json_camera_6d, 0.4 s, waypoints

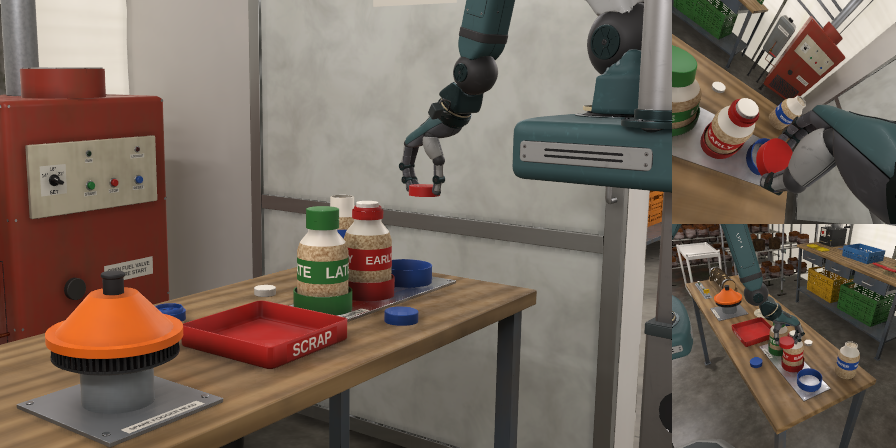R 160 -71 1654, 0 98 18, -60 -14 79, 51, tips 15 10 124, 21 76 125, 4 75 125. Camera 430, 0 -98 -17
{"arm": {"position": [0.160, -0.071, 1.654], "rotation": [-0.800, 0.107, -0.591, -0.601, -0.139, 0.787], "gripper": 0.051, "thumb": [0.015, 0.010, 0.124], "index": [0.021, 0.076, 0.125], "middle": [0.004, 0.075, 0.125]}}

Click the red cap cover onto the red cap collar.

{"arm": {"position": [0.079, -0.083, 1.646], "rotation": [-0.705, 0.127, -0.698, -0.709, -0.122, 0.694], "gripper": 0.036, "thumb": [0.016, 0.027, 0.122], "index": [0.020, 0.065, 0.123], "middle": [0.004, 0.068, 0.123]}}
